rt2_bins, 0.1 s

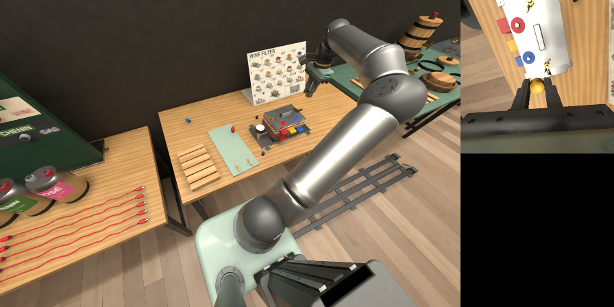R 419 -462 247, -1 0 -100, 98 -20 -1, 23. Base. Camera -3 120 676, 51 -23 -83, -41 -91 0

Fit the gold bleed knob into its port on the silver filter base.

0 131 117 110 129 128 124 254 128 128 128
